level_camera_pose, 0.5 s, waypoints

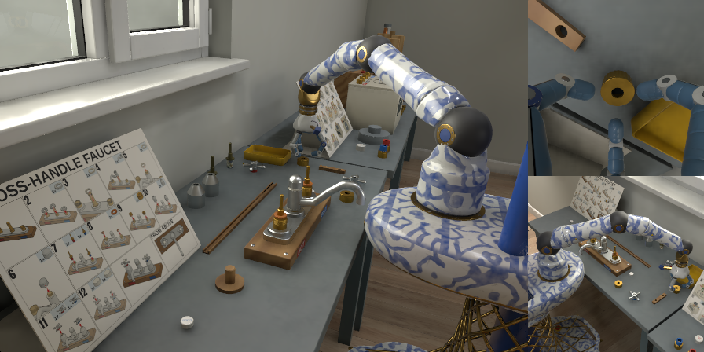R 165 520 1462, 0 100 0, -98 0 22, 48, tips 0 -32 133, 28 16 133, -28 16 133. Base. Camera 556, 2 38 92, 100 -5 0
R541630615500600500402500522048t500500500i500500500m500500500 B500500500

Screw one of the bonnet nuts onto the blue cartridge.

R541638616500600501402500522049i501500500
